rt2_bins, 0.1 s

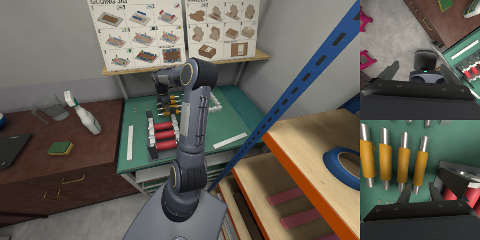R 403 -510 93, -2 -4 -100, -86 51 0, 46. L 458 145 391, 0 0 -100, 0 -100 0, 110. Base. Head -58 49. Camera 14 -67 638, 35 -56 -75, -85 -53 0

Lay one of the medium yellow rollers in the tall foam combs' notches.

0 125 122 122 130 126 118 149 128 128 128 128 128 128 0 128 128 128 128 128
